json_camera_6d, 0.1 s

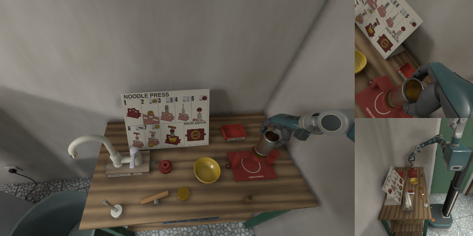R 361 75 619, -3 68 73, -42 -67 60, 48, tips 14 12 124, 24 76 125, 6 74 125, -10 43 56, -22 41 51. Base. Camera 1543, 0 -66 -75
{"arm": {"position": [0.361, 0.075, 0.619], "rotation": [-0.905, 0.295, -0.307, -0.425, -0.674, 0.605], "gripper": 0.048, "thumb": [0.014, 0.012, 0.124], "index": [0.024, 0.076, 0.125], "middle": [0.006, 0.074, 0.125], "ring": [-0.010, 0.043, 0.056], "little": [-0.022, 0.041, 0.051]}, "base": [0.000, 0.000, 0.000]}

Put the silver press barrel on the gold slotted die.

{"arm": {"position": [0.363, 0.082, 0.628], "rotation": [-0.904, 0.284, -0.319, -0.425, -0.672, 0.607], "gripper": 0.033, "thumb": [0.017, 0.039, 0.119], "index": [0.022, 0.062, 0.123], "middle": [0.006, 0.061, 0.122], "ring": [-0.010, 0.043, 0.055], "little": [-0.022, 0.042, 0.051]}, "base": [0.000, 0.000, 0.000]}
